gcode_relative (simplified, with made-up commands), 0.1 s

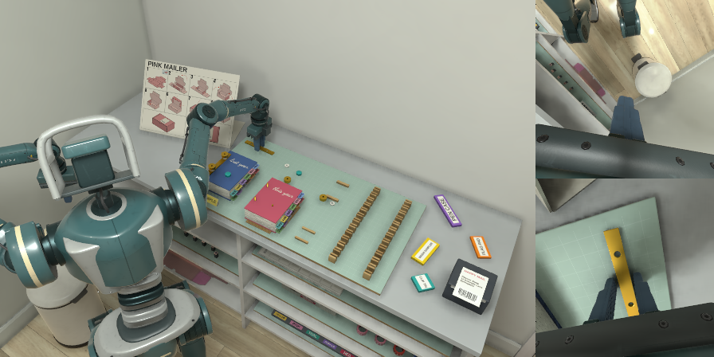R 424 -644 25, 0 0 -100, 46 -89 0, 26. L 331 100 155, 0 0 -100, 34 94 0, 0. Base. Camera -882 12 1233, 64 -34 -69, -46 -89 1

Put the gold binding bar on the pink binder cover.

T1 G91 G1 X0.0 Y0.0 Z0.0 A0.0 B0.0 C0.0 S0.0
